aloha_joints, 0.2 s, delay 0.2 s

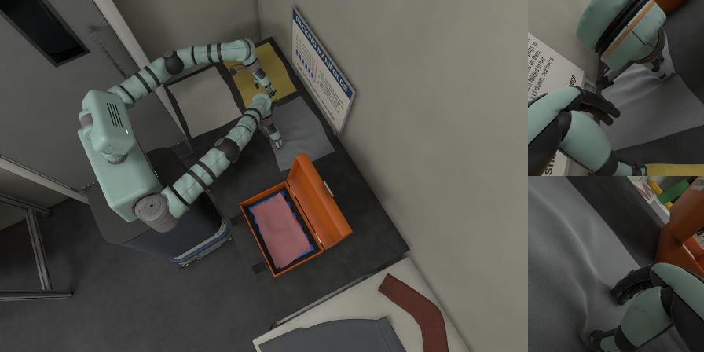R joints 102 8 -117 36 -115 115 -78, 595 -90 12, 1 -1 -100, -9 -100 0, 46, tips 13 11 104, 18 70 105, 4 68 105. L joints 86 37 -57 54 123 -80 -18, 650 90 126, 0 0 -100, -36 93 0, 59, tips 12 -4 104, 18 -76 105, 3 -76 105. Torso joints 225. Base. Camera 313 -643 1319, 11 32 -94, 86 -51 -7
[1.496, 0.644, -0.986, 0.937, 2.147, -1.388, -0.310, 0.74, 0.012, -0.004, 0.104, 0.018, -0.076, 0.105, 0.003, -0.076, 0.105, 1.780, 0.134, -2.040, 0.624, -2.015, 2.006, -1.365, 0.57, 0.013, 0.011, 0.104, 0.018, 0.070, 0.105, 0.004, 0.068, 0.105, 0.225, 0.000, 0.000, 0.000]

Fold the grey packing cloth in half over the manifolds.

[1.496, 0.644, -0.986, 0.936, 2.148, -1.389, -0.311, 0.74, 0.012, -0.004, 0.104, 0.018, -0.076, 0.105, 0.003, -0.076, 0.105, 1.785, 0.141, -2.040, 0.661, -2.015, 2.010, -1.342, 0.87, 0.013, -0.007, 0.103, 0.018, 0.073, 0.105, 0.004, 0.083, 0.105, 0.225, 0.000, 0.000, 0.000]
